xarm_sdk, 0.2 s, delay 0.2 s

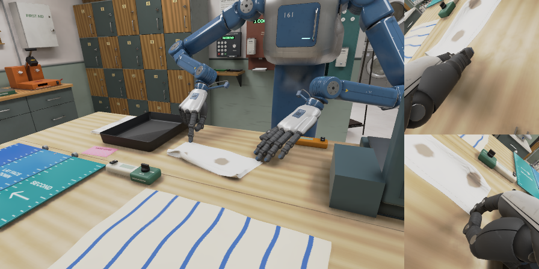R 541 -349 13, 0 0 -100, 100 -9 0, 0, tips 46 111 134, 41 156 172, 8 57 91, -14 54 83, -31 53 77. L 569 58 -11, -1 1 -100, -77 64 1, 42, tips 79 -148 105, 38 -204 137, 6 -218 144, -25 -205 138, -57 -174 121. Camera 1476 151 417, -83 -42 -37, -44 90 -4
right.set_servo_cartesian([541.4, -349.4, 13.3, 179.8, 0.0, 85.1])
right.set_gripper_position(0)
right.move_thumb(46.4, 110.8, 133.8)
right.move_index(41.3, 156.4, 172.3)
right.move_middle(7.9, 57.4, 90.7)
right.move_ring(-13.7, 53.6, 82.9)
right.move_little(-31.2, 53.1, 77.1)
left.set_servo_cartesian([569.0, 58.1, -11.4, 179.4, 0.1, -129.6])
left.set_gripper_position(262)
left.move_thumb(79.4, -147.6, 105.4)
left.move_index(37.8, -203.7, 137.4)
left.move_middle(6.4, -218.0, 144.4)
left.move_ring(-24.8, -205.3, 138.0)
left.move_little(-56.6, -174.4, 120.7)

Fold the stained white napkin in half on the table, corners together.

right.set_servo_cartesian([541.1, -353.4, 11.8, 180.5, 0.2, 85.1])
right.move_thumb(46.9, 110.7, 134.5)
right.move_index(40.4, 154.9, 172.3)
right.move_middle(7.8, 57.4, 90.6)
right.move_ring(-13.8, 53.6, 83.4)
right.move_little(-30.9, 53.2, 77.5)
left.set_servo_cartesian([569.9, 60.1, -11.6, 179.3, 0.1, -129.6])
left.set_gripper_position(259)
left.move_thumb(78.9, -147.9, 105.5)
left.move_index(37.8, -203.2, 137.6)
left.move_middle(6.2, -217.6, 144.9)
left.move_little(-56.4, -174.5, 121.0)
